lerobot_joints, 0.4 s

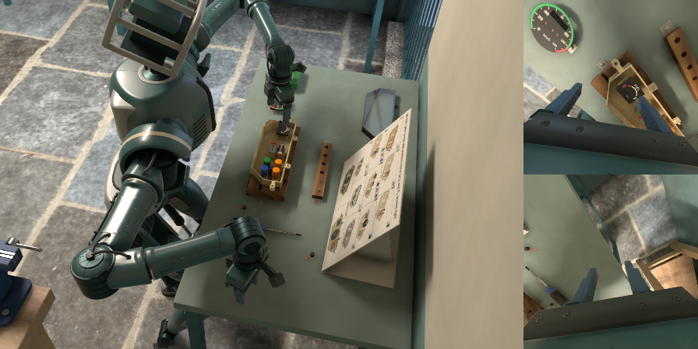R joints 82 107 -75 125 -84 95 -133, 268 -453 150, 0 0 -100, -47 -88 0, 49. L joints 110 59 -112 130 -85 79 -85, 344 213 109, 0 -1 -100, 43 -90 1, 99. Torso joints 380. Base. Camera 283 -1110 1256, 1 68 -74, 100 2 3
{"right_j1.pos": 82.4, "right_j2.pos": 107.0, "right_j3.pos": -74.9, "right_j4.pos": 125.2, "right_j5.pos": -83.5, "right_j6.pos": 95.1, "right_j7.pos": -133.1, "right_grip.pos": 45, "left_j1.pos": 109.5, "left_j2.pos": 58.8, "left_j3.pos": -111.5, "left_j4.pos": 130.2, "left_j5.pos": -85.3, "left_j6.pos": 79.4, "left_j7.pos": -85.4, "left_grip.pos": 90, "t1.pos": 379.7, "forward.pos": 0.0, "left.pos": 0.0, "turn_left.pos": 0.0}

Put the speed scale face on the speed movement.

{"right_j1.pos": 82.5, "right_j2.pos": 107.0, "right_j3.pos": -74.8, "right_j4.pos": 125.2, "right_j5.pos": -83.5, "right_j6.pos": 95.3, "right_j7.pos": -133.1, "right_grip.pos": 45, "left_j1.pos": 111.0, "left_j2.pos": 74.5, "left_j3.pos": -113.2, "left_j4.pos": 126.6, "left_j5.pos": -87.2, "left_j6.pos": 84.0, "left_j7.pos": -76.6, "left_grip.pos": 90, "t1.pos": 379.1, "forward.pos": 0.0, "left.pos": 0.0, "turn_left.pos": 0.0}
